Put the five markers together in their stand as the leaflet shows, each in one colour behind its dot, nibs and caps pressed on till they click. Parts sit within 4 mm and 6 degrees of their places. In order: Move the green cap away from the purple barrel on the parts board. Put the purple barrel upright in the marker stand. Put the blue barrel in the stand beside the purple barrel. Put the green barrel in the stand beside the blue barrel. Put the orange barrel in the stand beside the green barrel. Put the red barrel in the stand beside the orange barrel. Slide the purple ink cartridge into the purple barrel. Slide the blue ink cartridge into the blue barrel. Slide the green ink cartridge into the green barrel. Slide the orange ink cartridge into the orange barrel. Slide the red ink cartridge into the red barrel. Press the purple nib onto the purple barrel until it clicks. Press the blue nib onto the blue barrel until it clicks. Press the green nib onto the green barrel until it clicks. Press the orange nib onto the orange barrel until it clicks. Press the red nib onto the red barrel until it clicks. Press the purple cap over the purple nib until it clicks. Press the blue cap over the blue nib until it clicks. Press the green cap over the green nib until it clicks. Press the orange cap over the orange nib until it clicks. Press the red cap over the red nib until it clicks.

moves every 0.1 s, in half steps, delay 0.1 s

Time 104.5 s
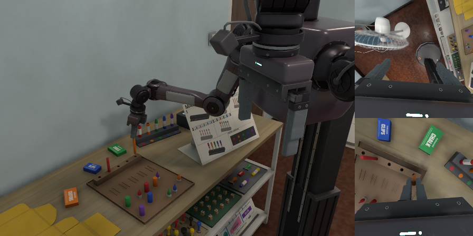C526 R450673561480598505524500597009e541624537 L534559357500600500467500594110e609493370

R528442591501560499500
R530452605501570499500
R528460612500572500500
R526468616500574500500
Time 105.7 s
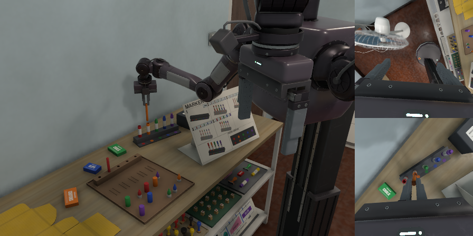C526 R462659615498598520599500511009e536615554 L534559358500600500467500594110e609493370

hold
hold
R503502500
R503508497
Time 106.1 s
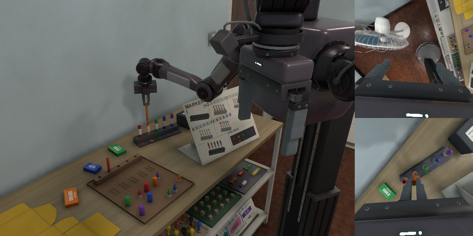C526 R462659615498598521599500511009e536614554 L534559358500600500467500594110e609493370

R503510497
R503508497
R504508499
R504508499
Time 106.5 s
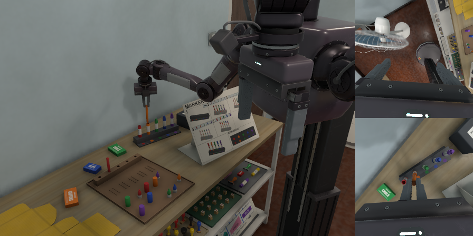C526 R462661615498598521599500511009e536615554 L534559358500600500467500594110e609493370

R504508499
R503508497
R503506497
hold
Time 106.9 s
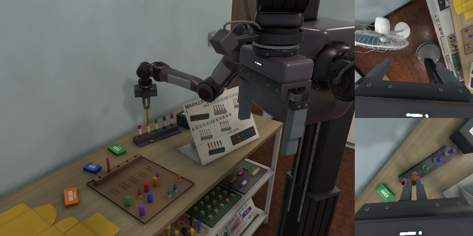C526 R462663614498598521599500511009e537615554 L534559358500600500467500594110e609493370

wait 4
R501496499
hold
hold
R501512499
R503528500
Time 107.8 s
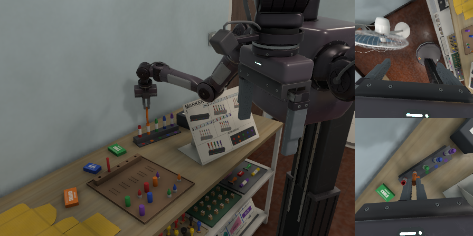C526 R462665614498598520599500511009e537615554 L534559358500600500467500594110e609493370

R503544500e504494513
R503556500
R504560499
R504556499
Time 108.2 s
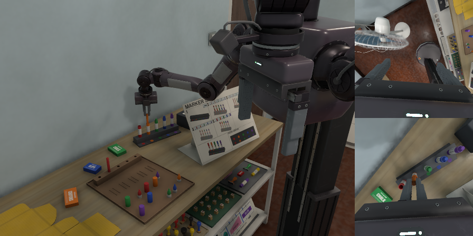C526 R462677615498598520599500511009e538614557 L534559358500600500467500594110e609493370

R501542499
R501526499500500500514
R501510499
hold
